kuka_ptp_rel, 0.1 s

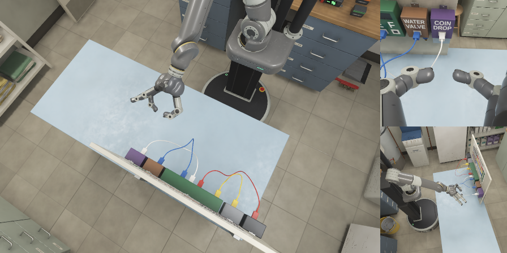R joints 97 19 76 131 -6 -5 72, 611 -195 327, 78 -7 -62, -7 -100 3, 29, tips 0 -28 158, 30 119 162, 0 25 160, -30 119 162. Torso joints 789. Base. Camera 822 112 1162, -25 -19 -95, -46 88 -6

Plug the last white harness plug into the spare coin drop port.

END
